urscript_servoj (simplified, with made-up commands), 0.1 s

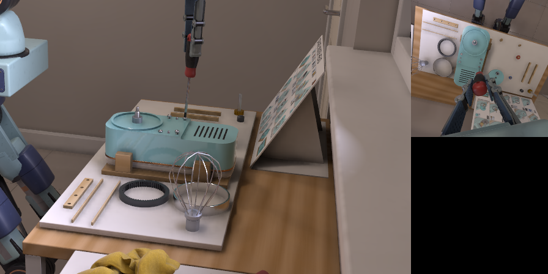R joints -5 20 -12 97 5 64 -37, 509 -36 1024, -1 1 -100, -47 88 1, 31. Torso joints 329. Base. Camera 685 -1514 1366, -8 93 -35, 99 11 6
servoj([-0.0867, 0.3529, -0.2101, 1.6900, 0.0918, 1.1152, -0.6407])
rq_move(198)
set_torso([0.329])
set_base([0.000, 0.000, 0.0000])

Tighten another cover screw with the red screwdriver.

servoj([-0.1213, 0.3595, -0.2536, 1.6961, 0.1029, 1.1044, -0.3992])
rq_move(215)
